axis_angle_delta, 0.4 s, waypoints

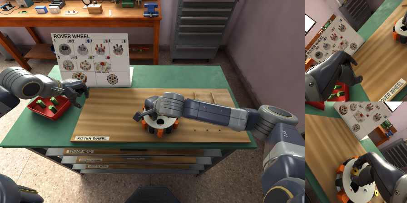R 451 5 94, -1 0 -100, 91 41 -1, 20, tips 15 28 124, 23 63 125, 6 63 125, -10 40 63, -21 40 57. L 474 295 174, 0 0 -100, -96 26 0, 23, tips 15 -20 125, 15 -73 126, 6 -44 74, -10 -40 66, -21 -39 60. Base. Head 0 52. Camera 108 1 638, 61 0 -79, 0 -100 0

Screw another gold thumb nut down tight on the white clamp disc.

right position: 0.0 0.0 0.0; rotation: -0.01 0.01 -1.00 7.5; gripper: 0.3; thumb: 0.2 2.3 -0.8; index: -0.1 -1.0 -0.3; middle: -0.1 -1.1 -0.5; ring: 0.0 0.0 -0.4; little: 0.1 0.0 -0.3
left position: 0.0 0.0 0.0; gripper: 2.3; thumb: 0.0 0.0 0.0; index: 0.0 0.0 0.0; middle: 0.0 0.1 0.0; ring: 0.0 0.0 0.0; little: 0.1 0.0 0.0
head: 0.1 0.0
